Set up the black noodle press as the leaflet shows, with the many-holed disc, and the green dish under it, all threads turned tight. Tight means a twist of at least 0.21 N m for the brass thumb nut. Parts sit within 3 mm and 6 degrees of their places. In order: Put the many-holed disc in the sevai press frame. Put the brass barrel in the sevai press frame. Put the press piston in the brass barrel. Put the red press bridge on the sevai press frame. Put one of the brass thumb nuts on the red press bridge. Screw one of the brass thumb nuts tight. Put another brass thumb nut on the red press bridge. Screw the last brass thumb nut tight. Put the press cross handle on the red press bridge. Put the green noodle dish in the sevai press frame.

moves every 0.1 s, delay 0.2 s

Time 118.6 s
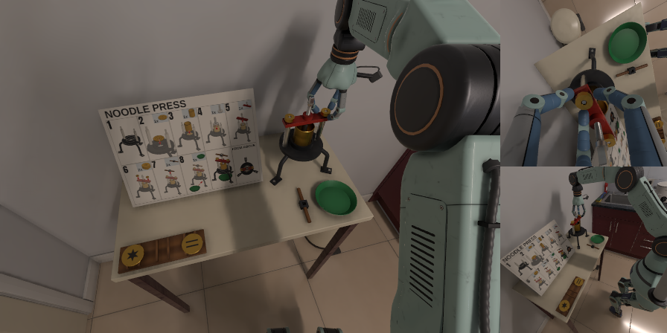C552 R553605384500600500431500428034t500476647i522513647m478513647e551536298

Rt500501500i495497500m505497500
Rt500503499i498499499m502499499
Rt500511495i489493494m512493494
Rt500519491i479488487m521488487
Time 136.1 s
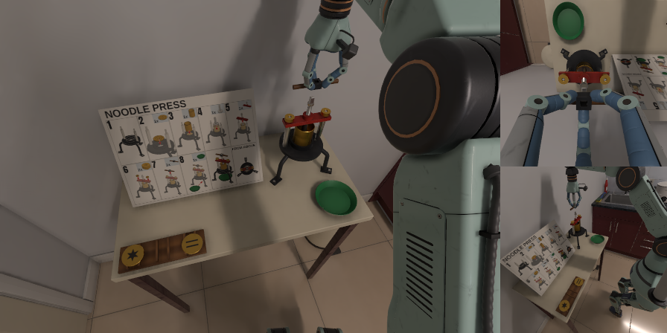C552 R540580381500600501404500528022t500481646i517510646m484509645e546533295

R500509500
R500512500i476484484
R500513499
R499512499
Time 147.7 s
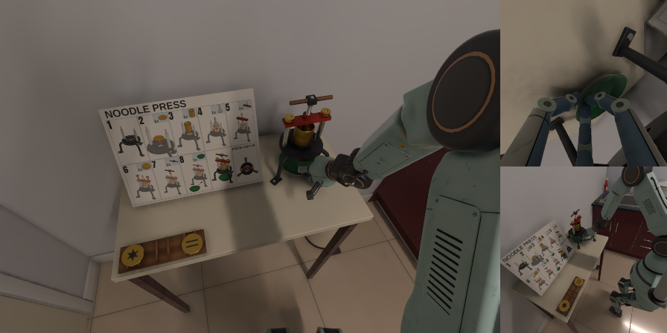C552 R546657368473578556466438571007t500488647i509507646m493508646e557531293

Rt500498500i503501500m496501500
Rt500498500i501500500m499500500
hold
R500499499
R501496498t500498501
R502491496t500499501
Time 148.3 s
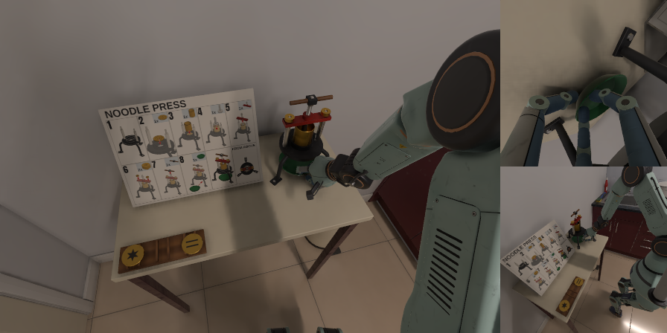C552 R546657368473578556466438571021t500482646i516509646m484510646e557531293

R504486492t500501500
R506481488t500488500i511507500m489506500
R507475484t500486500i512507500m487507500
R508470482t500489500
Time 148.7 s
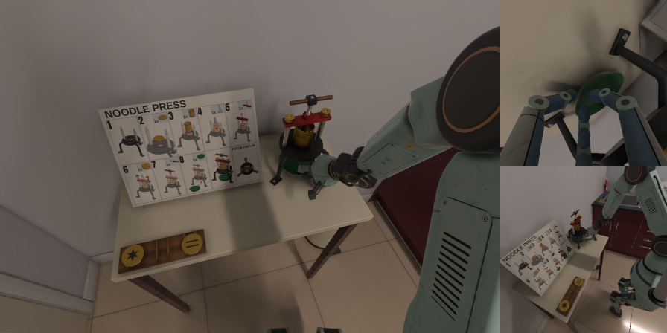C552 R547653366473578556466438571022t500481647i516509646m484510646e557528289

R509467482i505503500
R509467482
R509467483
R507473486
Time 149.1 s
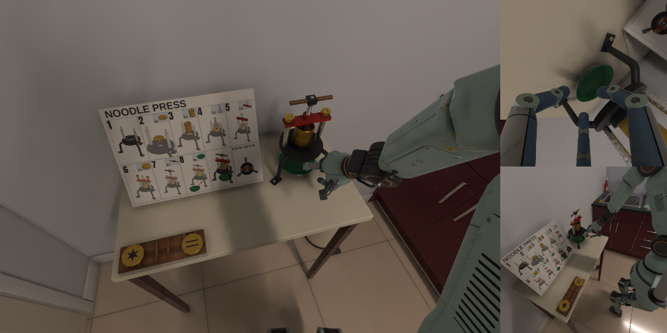C552 R551640358473578556466438571048t500467647i527516647m472516646e557519276

R504483491
R502491496
hold
hold
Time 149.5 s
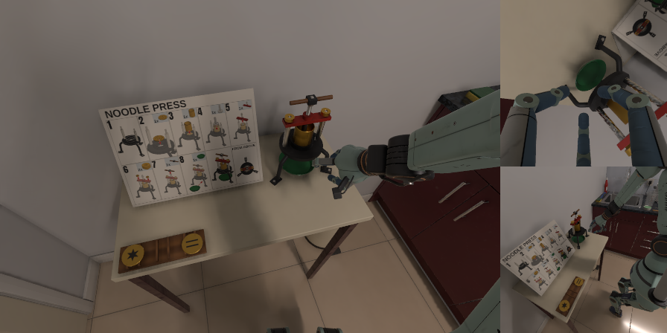C552 R554629352473578556466438571050t500467647i528516647m471517646e556513264

hold
hold
hold
hold
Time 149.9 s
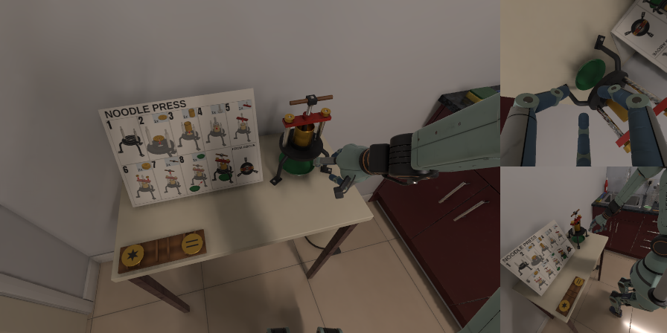C552 R554628352473579556466438571050t500467647i528516647m471517646e555513263

hold
hold
hold
hold
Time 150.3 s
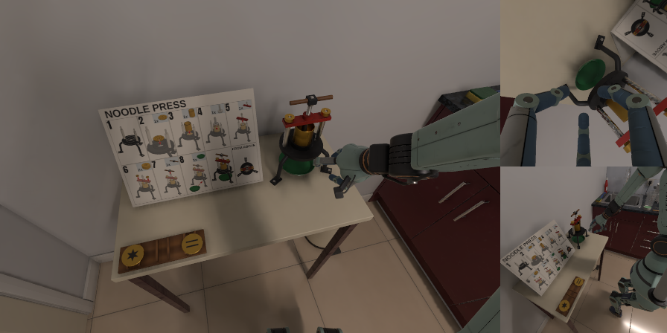C552 R554628352473579556466438571050t500467647i528516647m471517646e555513263

done
